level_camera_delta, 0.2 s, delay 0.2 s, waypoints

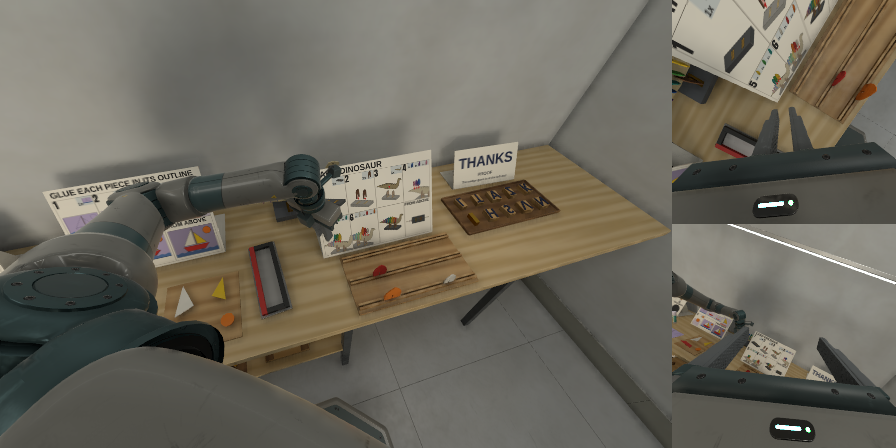R 477 129 61, -53 7 84, 82 -21 54, 128. L -34 591 467, 13 97 20, 82 1 -57, 19. Base. Head 27 49. Camera 776, 0 76 65, 100 0 0

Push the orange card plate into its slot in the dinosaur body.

R500500500 L607519438499542500497 B500500500 E498497
